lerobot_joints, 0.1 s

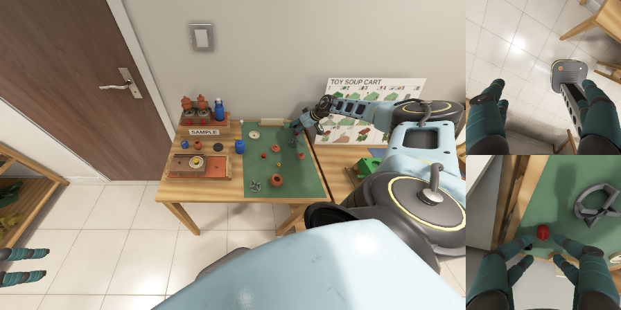R joints 83 79 -113 63 -62 39 60, 493 -612 36, 44 2 -90, -2 100 1, 30, tips 19 -23 131, 19 23 132, -19 23 131, -19 -24 131. L joints 141 98 -117 139 -76 110 -45, 292 329 259, 0 0 -100, 0 -100 0, 112, tips 19 66 131, 19 -66 131, -19 -66 131, -19 66 131. Torso joints 703. Base. Head -28 53. Camera 118 -36 593, 53 -29 -80, -47 -88 0
{"right_j1.pos": 83.1, "right_j2.pos": 79.0, "right_j3.pos": -113.4, "right_j4.pos": 63.0, "right_j5.pos": -61.8, "right_j6.pos": 39.1, "right_j7.pos": 60.2, "right_grip.pos": 27, "right_thumb_x.pos": 18.9, "right_thumb_y.pos": -23.5, "right_thumb_z.pos": 131.0, "right_index_x.pos": 18.6, "right_index_y.pos": 23.1, "right_index_z.pos": 131.5, "right_middle_x.pos": -18.6, "right_middle_y.pos": 23.4, "right_middle_z.pos": 131.2, "right_ring_x.pos": -18.6, "right_ring_y.pos": -23.7, "right_ring_z.pos": 131.0, "left_j1.pos": 140.8, "left_j2.pos": 98.5, "left_j3.pos": -117.2, "left_j4.pos": 139.3, "left_j5.pos": -76.2, "left_j6.pos": 110.1, "left_j7.pos": -44.9, "left_grip.pos": 100, "left_thumb_x.pos": 18.6, "left_thumb_y.pos": 66.1, "left_thumb_z.pos": 131.0, "left_index_x.pos": 18.6, "left_index_y.pos": -66.1, "left_index_z.pos": 131.0, "left_middle_x.pos": -18.6, "left_middle_y.pos": -66.1, "left_middle_z.pos": 131.0, "left_ring_x.pos": -18.6, "left_ring_y.pos": 66.1, "left_ring_z.pos": 131.0, "t1.pos": 702.8, "forward.pos": 0.0, "left.pos": 0.0, "turn_left.pos": 0.0, "pan.pos": -28.1, "tilt.pos": 52.6}

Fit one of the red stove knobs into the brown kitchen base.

{"right_j1.pos": 81.6, "right_j2.pos": 78.2, "right_j3.pos": -113.5, "right_j4.pos": 62.0, "right_j5.pos": -60.3, "right_j6.pos": 37.9, "right_j7.pos": 59.2, "right_grip.pos": 27, "right_thumb_x.pos": 18.9, "right_thumb_y.pos": -23.5, "right_thumb_z.pos": 131.0, "right_index_x.pos": 18.6, "right_index_y.pos": 23.2, "right_index_z.pos": 131.5, "right_middle_x.pos": -18.6, "right_middle_y.pos": 24.0, "right_middle_z.pos": 131.1, "right_ring_x.pos": -18.6, "right_ring_y.pos": -23.7, "right_ring_z.pos": 130.9, "left_j1.pos": 140.8, "left_j2.pos": 98.6, "left_j3.pos": -117.2, "left_j4.pos": 139.4, "left_j5.pos": -76.2, "left_j6.pos": 110.1, "left_j7.pos": -44.9, "left_grip.pos": 100, "left_thumb_x.pos": 18.6, "left_thumb_y.pos": 66.1, "left_thumb_z.pos": 131.0, "left_index_x.pos": 18.6, "left_index_y.pos": -66.1, "left_index_z.pos": 131.0, "left_middle_x.pos": -18.6, "left_middle_y.pos": -66.1, "left_middle_z.pos": 131.0, "left_ring_x.pos": -18.6, "left_ring_y.pos": 66.1, "left_ring_z.pos": 131.0, "t1.pos": 702.8, "forward.pos": 0.0, "left.pos": -0.1, "turn_left.pos": 0.0, "pan.pos": -28.1, "tilt.pos": 52.6}
